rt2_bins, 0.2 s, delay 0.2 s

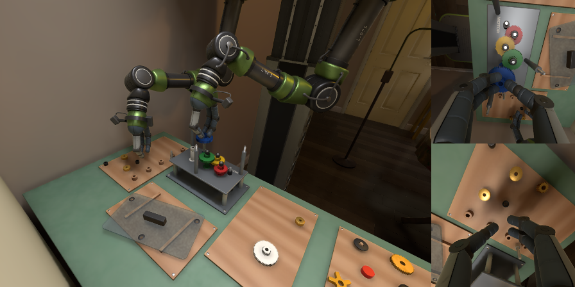R 542 -255 60, -1 0 -100, -78 -63 1, 15, tips 0 -17 146, 12 15 147, -12 15 146. L 448 -61 168, -2 0 -100, 100 -1 -2, 5, tips 0 10 144, 12 -11 146, -12 -13 146. Base. Camera 853 271 459, -69 -49 -53, -61 79 6

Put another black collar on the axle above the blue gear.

0 128 127 128 127 129 126 225 128 128 128 128 128 128 128 128 128 128 128 128 128 128 128 255 128 128 128 128 128 128 128 128 128 128 128 128
